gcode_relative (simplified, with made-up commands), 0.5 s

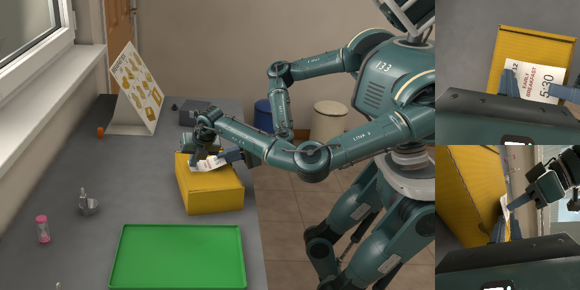R 536 -1 105, 95 21 -24, 23 7 97, 11. L 623 14 96, 24 -40 -88, -96 -23 -16, 0. Base. Camera 580 1162 761, -2 -89 -46, -100 0 4

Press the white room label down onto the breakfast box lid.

T1 G91 G1 X0.1 Y-0.8 Z2.4 A0.0 B0.0 C0.0 S12.0
